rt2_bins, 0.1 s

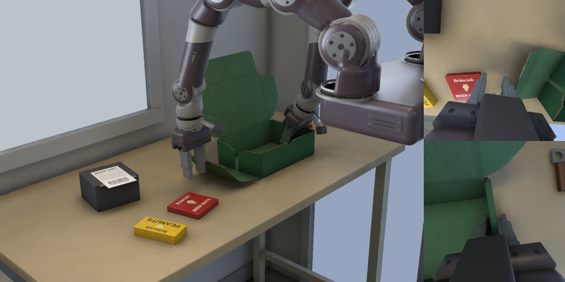R 463 -145 808, 50 -13 -86, 0 -99 15, 29. L 451 278 841, -1 -4 -100, -1 -100 4, 35. Base. Camera -543 1196 1426, 67 -66 -35, -71 -70 -3

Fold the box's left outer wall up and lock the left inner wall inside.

0 128 128 128 128 128 128 175 128 108 142 125 128 129 109 128 128 128
